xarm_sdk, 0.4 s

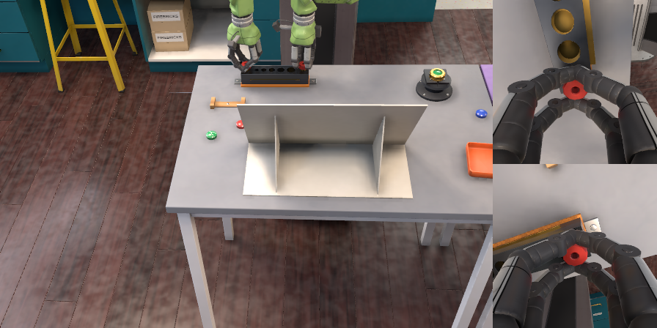R 390 -150 925, -1 0 -100, -16 -99 0, 0, tips 20 -2 143, 18 3 144, -18 2 143, -18 -3 144. L 365 21 928, 0 0 -100, -100 5 0, 0, tips 20 3 144, 18 -4 144, -18 -3 144, -18 2 143. Base. Camera 1777 244 1961, -67 -20 -71, -23 97 -6
right.set_servo_cartesian([390.0, -149.6, 924.6, 180.0, 0.3, -9.3])
right.set_gripper_position(0)
right.move_thumb(19.7, -2.2, 143.4)
right.move_index(18.4, 3.5, 144.3)
right.move_middle(-18.4, 2.4, 143.5)
right.move_ring(-18.4, -2.9, 144.4)
left.set_servo_cartesian([365.1, 21.1, 927.7, 179.8, 0.1, -93.1])
left.set_gripper_position(0)
left.move_thumb(20.1, 3.0, 143.7)
left.move_index(18.4, -3.9, 143.9)
left.move_middle(-18.4, -2.9, 143.8)
left.move_ring(-18.4, 2.5, 143.3)
base.move(0.0, 0.0, 0.0)

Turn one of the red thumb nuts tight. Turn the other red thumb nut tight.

right.set_servo_cartesian([390.0, -149.5, 926.7, 180.0, 0.2, -59.4])
right.move_thumb(18.2, 21.3, 127.9)
right.move_index(18.4, -32.4, 116.3)
right.move_middle(-18.4, -31.0, 118.0)
right.move_ring(-18.4, 34.3, 115.4)
left.set_servo_cartesian([364.9, 20.8, 929.7, 179.9, 0.1, -143.4])
left.move_thumb(18.1, -21.9, 126.8)
left.move_index(18.4, 32.0, 116.9)
left.move_middle(-18.4, 32.2, 116.8)
left.move_ring(-18.4, -31.5, 117.3)
base.move(0.0, -0.1, 0.0)
